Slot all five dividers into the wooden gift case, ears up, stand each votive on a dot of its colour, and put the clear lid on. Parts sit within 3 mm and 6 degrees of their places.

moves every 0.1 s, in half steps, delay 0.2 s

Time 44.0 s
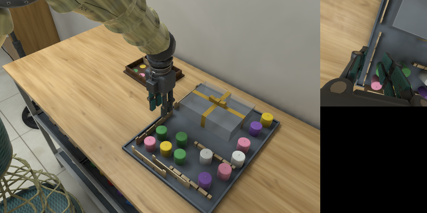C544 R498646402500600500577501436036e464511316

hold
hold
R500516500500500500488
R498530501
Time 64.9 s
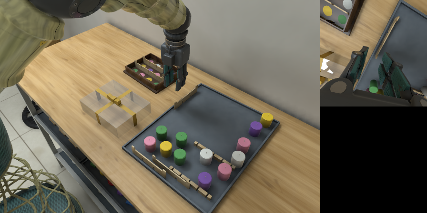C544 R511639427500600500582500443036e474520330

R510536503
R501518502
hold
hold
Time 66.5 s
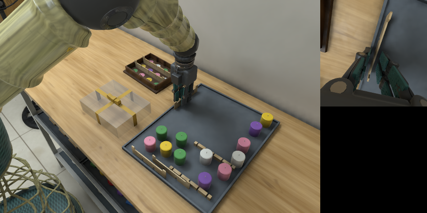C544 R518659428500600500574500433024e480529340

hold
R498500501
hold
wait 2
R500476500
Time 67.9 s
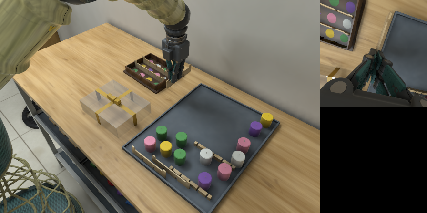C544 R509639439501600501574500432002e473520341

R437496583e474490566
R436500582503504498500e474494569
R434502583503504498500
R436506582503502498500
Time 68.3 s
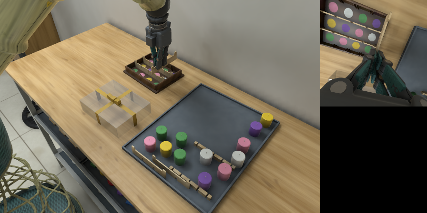C544 R495637457503600502572500430002e467517356

R437512580504502499500
R445522570e479512563
R457530556502502499500e487518554
R473534537e493518542
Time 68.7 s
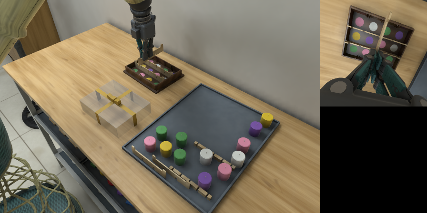C544 R481639475504600504570500429002e459516372

R483532520
R492520506
R498506501
hold
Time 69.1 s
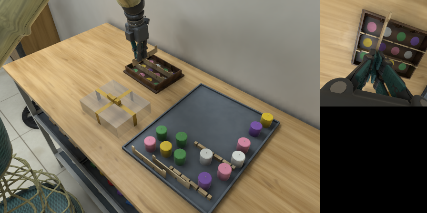C544 R475646482504600504570500428002e457520382

hold
R500500500
R500504500
R500508500
R498510501502500499500
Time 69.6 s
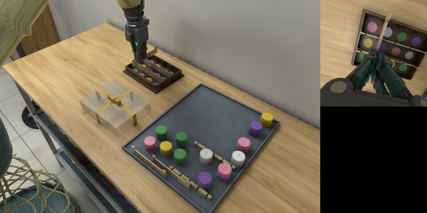C544 R476647482504600505570500428002e457520382

R497512500
R499512498
R500510500
R500508500
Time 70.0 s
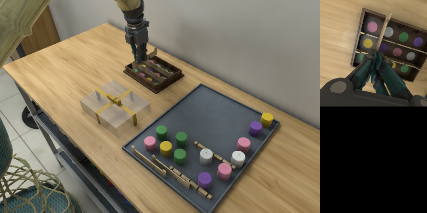C544 R475649482505600505570500428002e457521383

R499506498
R497504500
R496502498
hold
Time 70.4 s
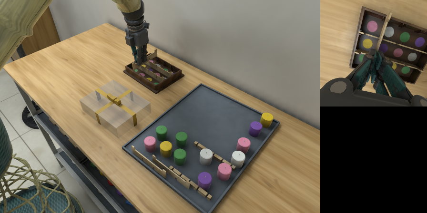C544 R475651482505600506570501428002e457521384

R499500498500500503500
R499502498
R500504500497500502500
R501504502495500504500
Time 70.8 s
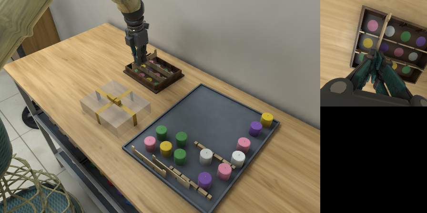C544 R475651482504600505570501428002e458521384

R501506502
R501506502498500504500
R501510502
R501512502498500501500
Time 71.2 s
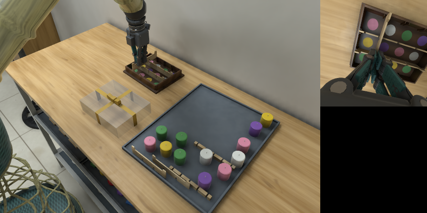C544 R475651482501600502570501428002e459523384

R500500500
hold
hold
hold
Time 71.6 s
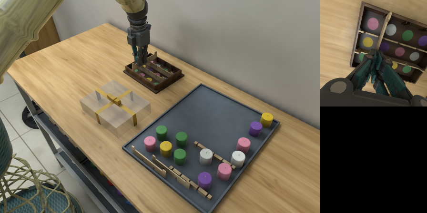C544 R475652482499600501570501428002e460525385

hold
hold
R500500503
hold
R500502503
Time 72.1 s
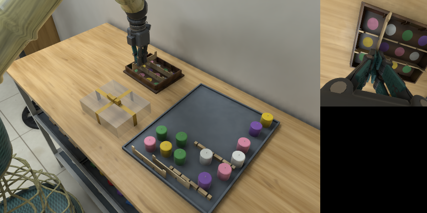C544 R475652482500600501570501428002e460525385

R498506501
R500512500
R500516500
R500520500
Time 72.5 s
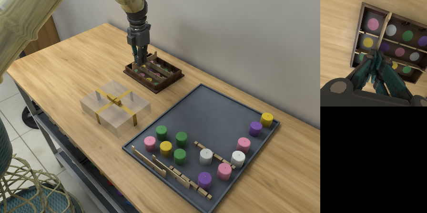C544 R475652482500600501570501429002e460525385

R500500500500500500500
R499496498502500499500
hold
hold
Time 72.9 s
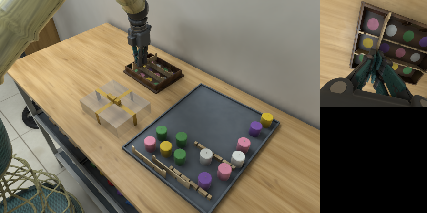C544 R476652482499600500570501428002e461526385

hold
hold
hold
R498496501
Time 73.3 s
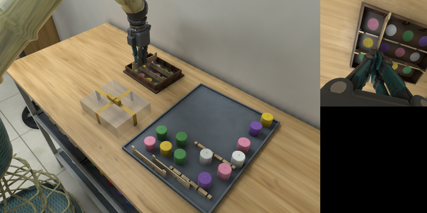C544 R475652482499600501570501429002e460525385

R500494503
hold
R502496503
hold
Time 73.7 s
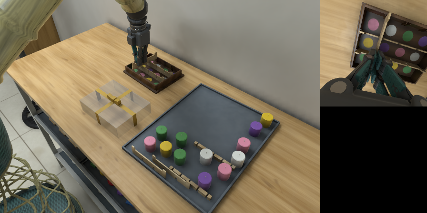C544 R475651482499600501570501428002e460525385

R502498503
hold
R501500502
hold
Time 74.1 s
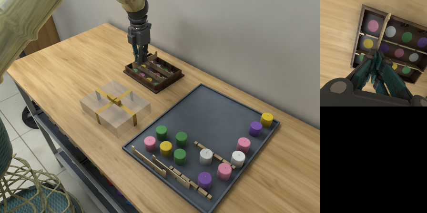C544 R476651483499600501570501428002e460525385

R500502500500500497500
R500506500502500496500
R500506500505500496500
R500506500505500496500
R499506498504500495500
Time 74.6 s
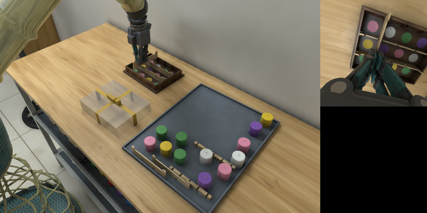C544 R476651483501600502570501429002e459524386

R497508500
R497510500502500499500
R500512500
R500512500
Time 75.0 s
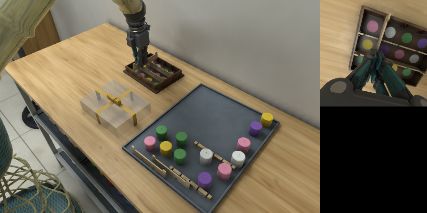C544 R476653483504600504570501428002e458523386

R500510500
R497510500
R497510500
R500508500
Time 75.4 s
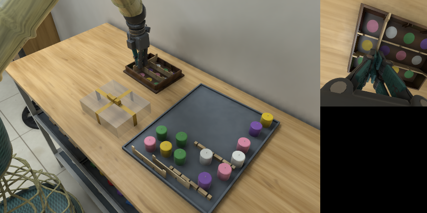C544 R476656483504600505570501428002e458524387

R500508500
R500506500
R500506500
R500506500
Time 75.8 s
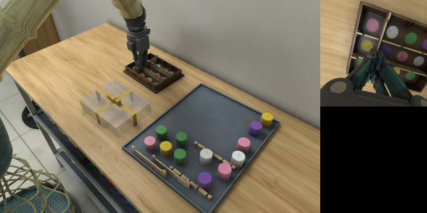C544 R476657483504600505570501428002e458525388

hold
hold
R500500500500500500500
hold
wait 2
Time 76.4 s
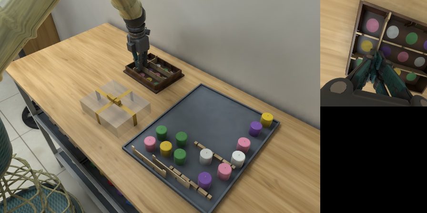C544 R476658483504600505570501428002e458525388

R500500500500500500510
hold
hold
hold
R500494500
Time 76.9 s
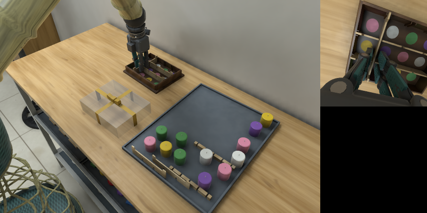C544 R476658483504600505570501428016e458525388

R500474500
R498450497498502501520
R498426484498506501500
R501414467500512500500e484448447
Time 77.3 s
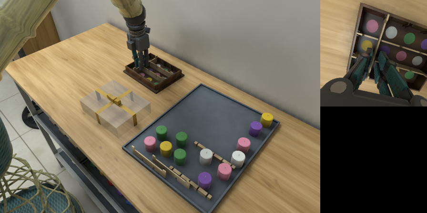C544 R476655483504600505570501428016e458524387

R505424442500524500500e481444437
R507442421498532501500
R506462409500536503500
R505476405500538503500
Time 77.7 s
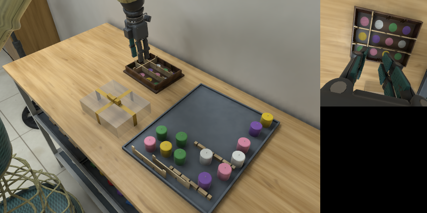C544 R476638473504600505559501419036e454513376

R505486402497538502500e478460439
R507494401497538502500
R507498401498538501500
R506498399498536501500
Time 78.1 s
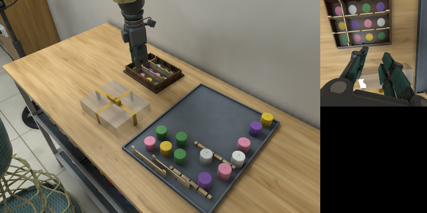C544 R478633452504600504535502406036e449502362

R506498399497536502500e477472445
R506500399497538502500e478474447
R507502401498538501500
R505500402498536501500
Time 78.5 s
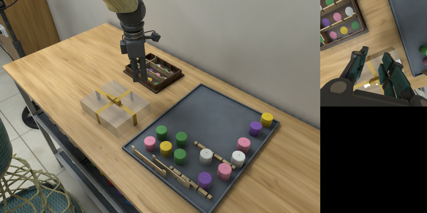C544 R479633430503600502507502400036e443495349

R505498402498536501500
R505498402498538501500e473480450
R505500402497538502500e475484452
R507500401497536502500e473484456
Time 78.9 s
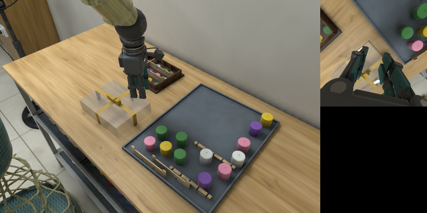C544 R481633408503600502479502402036e437489338

R505502402498536501500
R505506402498538501500
R505514402498536501500
R506524406498532501500
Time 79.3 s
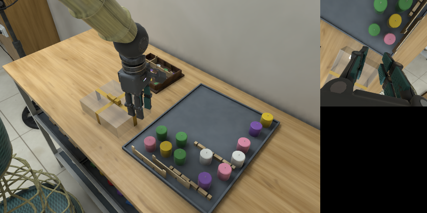C544 R482634386501600501452502412036e431486327

R504536418498524501500e507504482
R504544435497514500500e521510492
R503546460497506500500e527514510
R503540483
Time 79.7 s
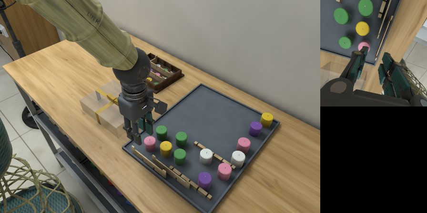C544 R483640367500600501434501425036e429485320

R499522496
hold
hold
hold
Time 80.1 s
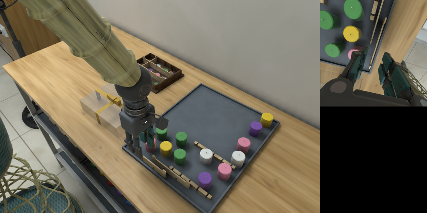C544 R484647363500600500433500425036e434488322

R498516504500500500480
R496532505
R498538504
R500538500
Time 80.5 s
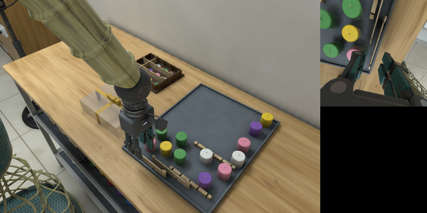C544 R483649363500600500433500425032e435488323

R502532499
R502524499
R500512500
hold
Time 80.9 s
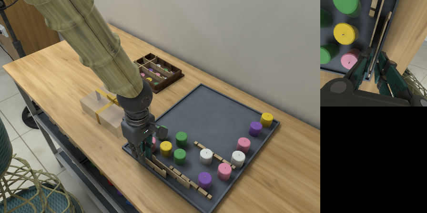C544 R484657364500600500433500425016e441492329

hold
R500500500500500500484
R500500500
hold
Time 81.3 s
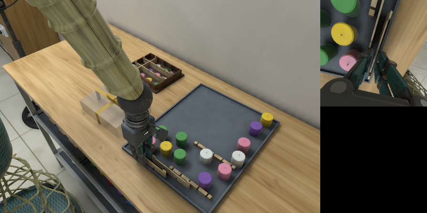C544 R484658363500600500433500425016e443492330

hold
hold
hold
R500476500
R498450501e464478464
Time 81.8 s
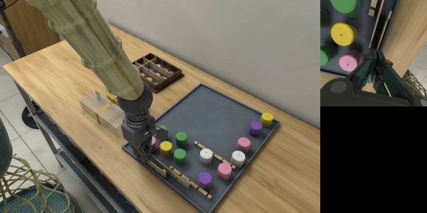C544 R484658363500600500433500425002e443493330

R496428505500498500500e450472452
R499418513500494500500e441470454
R502420536500486500500e452478465
R501432559500476500500e471486484
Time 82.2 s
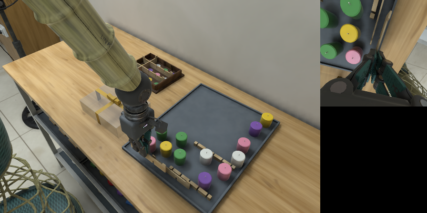C544 R483649364501600501434501425002e436488324

R501452573499470498500e494496502
R503468582499466498500e510504510
R503482585500466500500e520510520
R501488586502466499500
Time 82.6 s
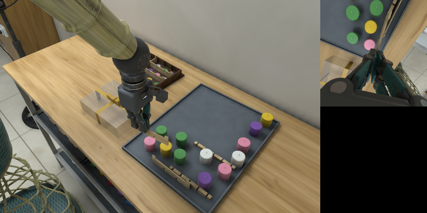C544 R484634375502600500447501415002e428485320

R499494587502464499500
R500498589502464499500
R502502588503466498500e536520533
R500502589503464498500
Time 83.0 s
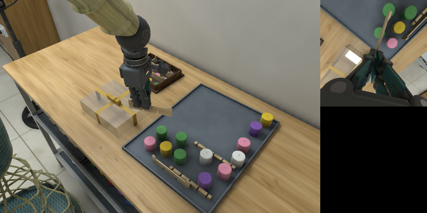C544 R484630394502600500471501404002e433487327

R499500587502464499500
R500500589502466499500
R500500589502466499500
R501500586502464499500e536528538
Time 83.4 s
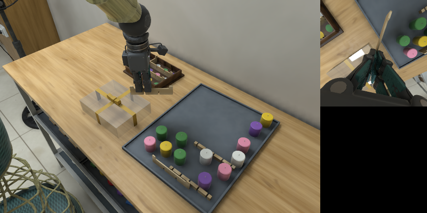C544 R484630413503600501498501400002e440491336

R502500588503464498500e536530538
R500502589503466498500e532530544
R500502589502466499500
R499502587502464499500
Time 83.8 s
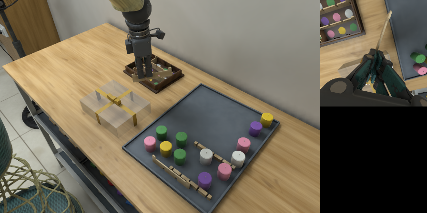C544 R484630432504600503524502403002e447497345

R499506587502464499500
R499512587502466496500
R499522587502466496500e528544556
R500532582502468499500
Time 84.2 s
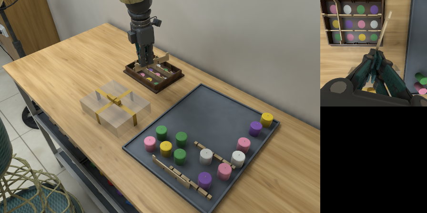C544 R484631452504600504549501413002e453504356

R502544568502476499500
R501552552502486499500
R498550531
R499542513
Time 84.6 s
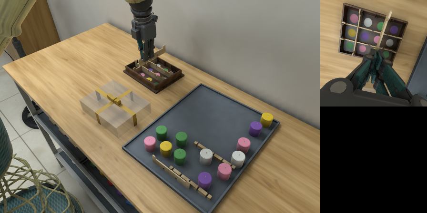C544 R484638469504600505568501426002e458514369

R501522502
hold
hold
hold
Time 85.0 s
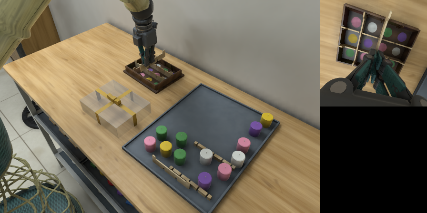C544 R484647474505600506569501428002e460519376

hold
R500500500
R500500500
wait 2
R500502500
R500508500
R498510501
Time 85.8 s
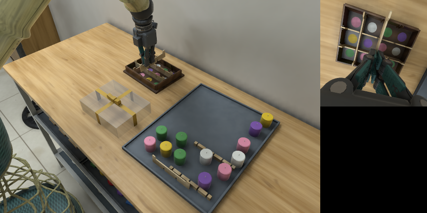C544 R484647474505600506569501428002e460519376

R498512501499500498500
R498510501
R498510501
R500510500
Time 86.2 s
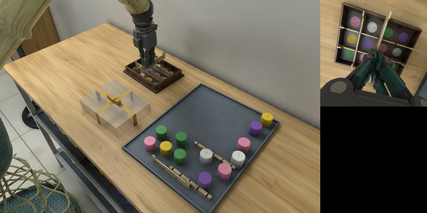C544 R484649474505600505569500428002e460519377

R500508500
R498504501
R497502500
R496502498
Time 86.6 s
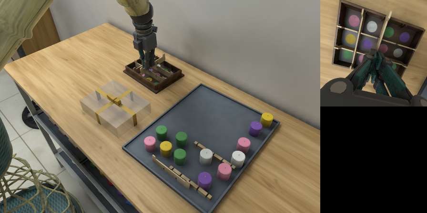C544 R484651474505600505569500428002e460520378

hold
R499500498498500501500
R500502500497500502500
R500502500498500504500
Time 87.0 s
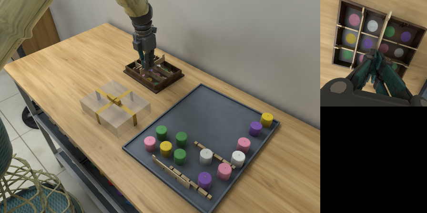C544 R483651474505600505569500428002e460520379

R501502502498500504500e515514497
R501504502495500504500
R500506500495500504500
R500508500497500502500
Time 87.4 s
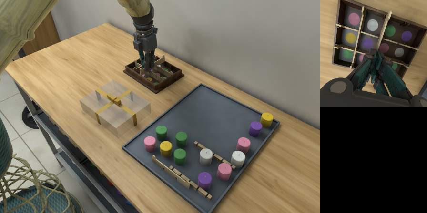C544 R484652474503600503569500428002e462522378

R501508502498500501500
R501510502
R501510502
R500510500
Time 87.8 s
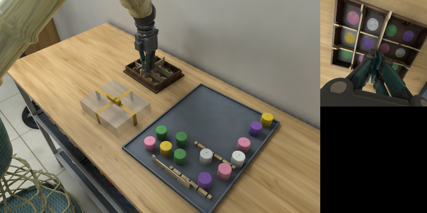C544 R484653474501600501569500428002e463524379

R500510500
R500512500
R500510500
R500506500
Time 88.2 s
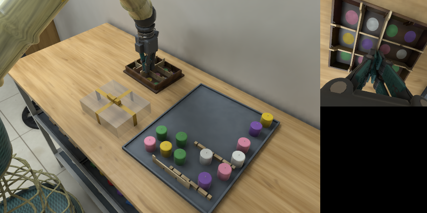C544 R484656474501600501569500428002e463525381

R500506500
R500506500
R500508500
R500508500500500500500
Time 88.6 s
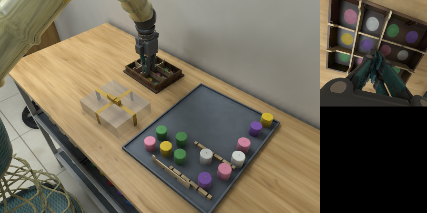C544 R484657474501600501569500428002e463526381

R500500500
hold
hold
hold
hold
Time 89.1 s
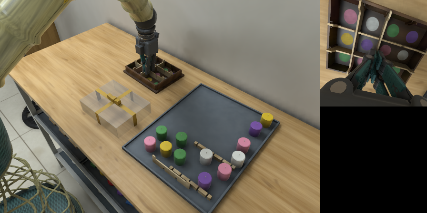C544 R484657474500600500569500428002e463526381

hold
R500500500500500500510
hold
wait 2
R497496500
